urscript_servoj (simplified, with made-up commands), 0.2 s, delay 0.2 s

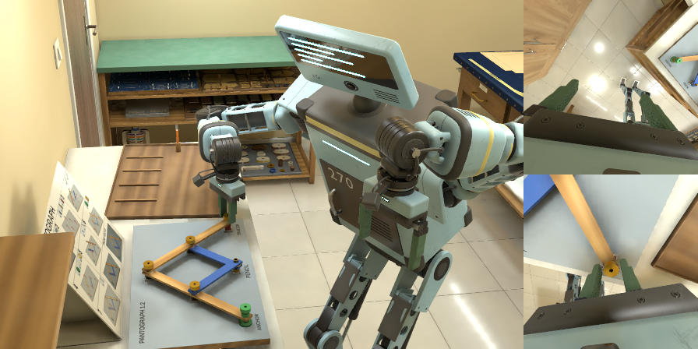R joints 75 62 -57 137 78 -101 69, 338 -262 70, 0 0 -100, 1 -100 0, 33. L joints 1 132 34 85 128 -99 18, 452 418 389, 0 0 -100, 0 -100 0, 110. Torso joints 444. Base. Camera 1245 1063 1067, -54 -70 -47, -79 61 1
right: servoj([1.3061, 1.0858, -0.9995, 2.3971, 1.3581, -1.7644, 1.1989])
right: rq_move(177)
left: servoj([0.0235, 2.3034, 0.5979, 1.4751, 2.2395, -1.7258, 0.3137])
left: rq_move(0)
set_torso([0.444])
set_base([0.000, 0.000, 0.0000])

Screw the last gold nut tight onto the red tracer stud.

right: servoj([1.3341, 1.0924, -1.0295, 2.3965, 1.3657, -1.7510, 0.2912])
set_base([0.000, 0.000, 0.0001])
